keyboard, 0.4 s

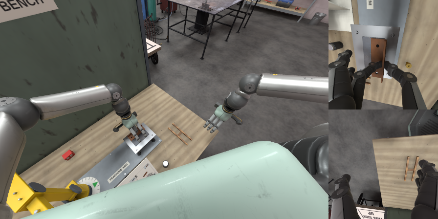R 312 620 353, 3 99 17, -70 14 -70, 126, tips 0 -86 138, 23 85 140, 0 85 140, -23 84 140. L -186 690 312, 10 99 -11, -70 14 70, 0, tips 0 9 144, 23 -78 145, 0 -6 146, -23 -78 145. Base. Camera 836, 0 83 56, 100 0 0

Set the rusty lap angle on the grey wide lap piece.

L> f1 s1
